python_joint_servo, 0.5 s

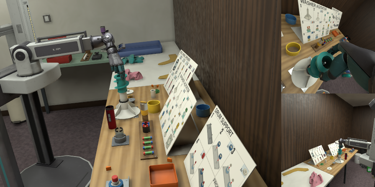R joints -23 92 29 -35 -81 75, 602 124 1012, 0 1 -100, 64 -77 0, 72, tips 15 5 123, 24 91 122, 6 91 123, -8 29 65, -17 31 57. Torso joints 696. Base. Camera 1333 -1405 1555, -35 86 -37, 94 33 -10
arm.servo_j([-0.397, 1.604, 0.029, -0.615, -1.416, 1.310])
arm.gripper.move(0.072)
arm.move_thumb(0.015, 0.005, 0.123)
arm.move_index(0.024, 0.091, 0.122)
arm.move_middle(0.006, 0.091, 0.123)
arm.move_ring(-0.008, 0.029, 0.065)
arm.move_little(-0.017, 0.031, 0.057)
torso.move(0.696)
base.move(0.000, 0.000, 0.000)

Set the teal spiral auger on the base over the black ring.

arm.servo_j([-0.398, 1.499, 0.030, -0.627, -1.329, 1.373])
arm.gripper.move(0.057)
arm.move_thumb(0.018, 0.044, 0.114)
arm.move_index(0.022, 0.072, 0.123)
arm.move_middle(0.006, 0.071, 0.120)
arm.move_ring(-0.008, 0.029, 0.063)
arm.move_little(-0.016, 0.031, 0.057)
